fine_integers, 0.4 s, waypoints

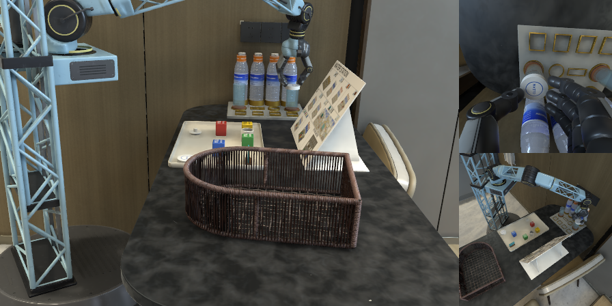R 948 -45 143, 6 13 -99, -84 54 2, 41, tips 0 -33 175, 30 31 178, 0 31 178, -30 31 178. Base. Camera -353 -1631 523, 50 80 -33, 85 -53 2
94758,-4527,14330,-14423,26570,1263,4092,0,-3325,17549,3034,3099,17782,0,3097,17789,-3034,3077,17780,0,0,0

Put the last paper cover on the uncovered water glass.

93931,-5042,16277,-14298,26634,1266,4169,0,-3337,17543,3034,3119,17775,0,3097,17758,-3034,3115,17760,-21,-3,1
